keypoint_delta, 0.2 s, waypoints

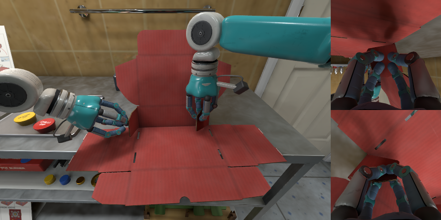R 103 240 320, 8 100 -4, -99 8 -9, 1, tips 0 -6 123, 6 0 122, 0 9 124, -8 0 122. L -119 246 294, 69 64 33, -71 54 46, 12, tips 0 13 123, 14 0 123, 0 -12 123, -13 0 123. Base. Head 0 34. Camera 1057, 0 56 83, 100 0 0

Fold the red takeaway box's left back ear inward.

R504515483491501520500500521t500527479i466500465m500464465r534500469 L520505483487501519496500514t500500500i500500500m500498501r501500499 B500500500
